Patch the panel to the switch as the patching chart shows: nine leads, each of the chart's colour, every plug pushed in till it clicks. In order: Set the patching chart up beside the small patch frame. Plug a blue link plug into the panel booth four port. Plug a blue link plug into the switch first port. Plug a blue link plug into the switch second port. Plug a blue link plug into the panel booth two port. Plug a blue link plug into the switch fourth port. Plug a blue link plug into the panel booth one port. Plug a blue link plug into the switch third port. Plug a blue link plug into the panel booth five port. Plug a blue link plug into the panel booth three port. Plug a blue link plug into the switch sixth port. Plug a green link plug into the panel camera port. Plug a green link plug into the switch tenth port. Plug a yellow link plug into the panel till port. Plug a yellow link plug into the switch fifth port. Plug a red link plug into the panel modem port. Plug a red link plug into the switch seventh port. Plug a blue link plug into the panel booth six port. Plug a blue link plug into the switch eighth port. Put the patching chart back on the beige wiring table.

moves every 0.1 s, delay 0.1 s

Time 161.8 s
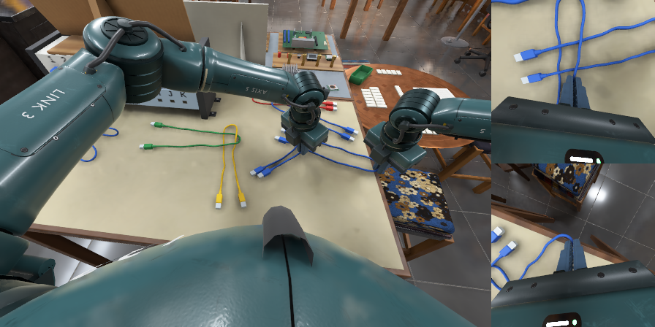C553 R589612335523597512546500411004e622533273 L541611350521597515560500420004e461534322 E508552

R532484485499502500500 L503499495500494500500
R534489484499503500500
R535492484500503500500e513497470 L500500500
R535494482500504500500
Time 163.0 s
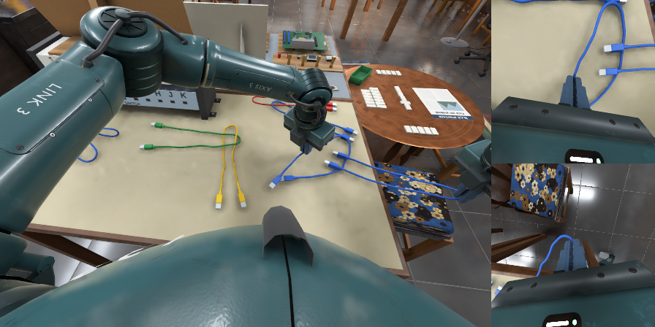C553 R618603308525597506522500402004e635534236 L542609348520597517566500425004e462532322 E508552

R490501469499514500500
R486502472500514500500
R480504476500514500500
R475505479499514500500
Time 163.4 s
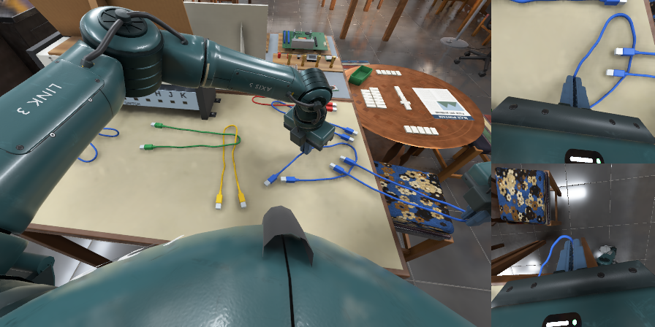C553 R614603294526597500499500400004e635536228 L542609348520597517566500425004e462532322 E508552

R469506482499513500500
R465508484500513500500
R463508486500514500500
R463508486500514501500e497496529 Le500500499
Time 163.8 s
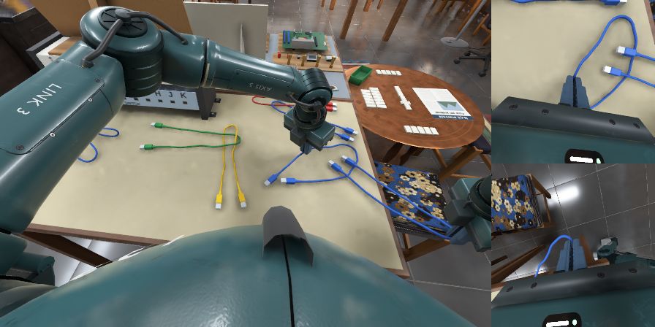C553 R602606286526596495479500402004e635536232 L542609348520597517566500425004e462532322 E508552

R463509487500514501500
R464509488500513500500 L501501499500499500500
R465512490499512500500 L503507496500495500500
R468515493500511500500 L504515493500491500500
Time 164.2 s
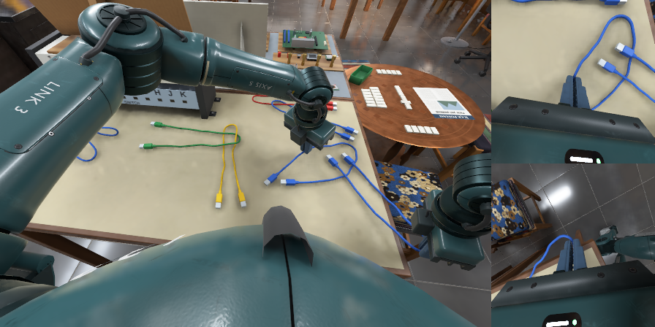C553 R586608281524597490460500408004e633534246 L542608348519597517567500425004e462531322 E508552

R477514496500508500500 L504514493500491500500
R486509498500505501516 L503510495500494500516
R494504500
hold
